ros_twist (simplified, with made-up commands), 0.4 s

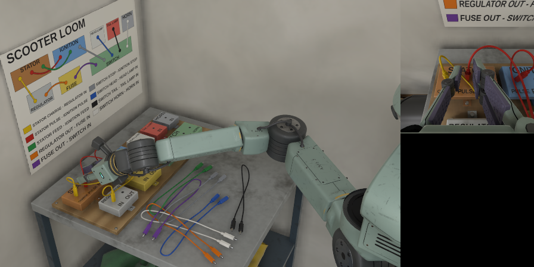R 955 131 80, 80 15 -58, 18 -98 0, 20. Base. Camera 67 708 892, 53 -64 -56, -77 -64 -1

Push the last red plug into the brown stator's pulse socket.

twist: {linear: {x: 0.009, y: 0.002, z: -0.007}, angular: {x: 0.00, y: 0.00, z: 0.00}}
gripper: {position: 0.020}
cmd_vel: {linear: {x: 0.000, y: 0.000}, angular: {z: 0.000}}
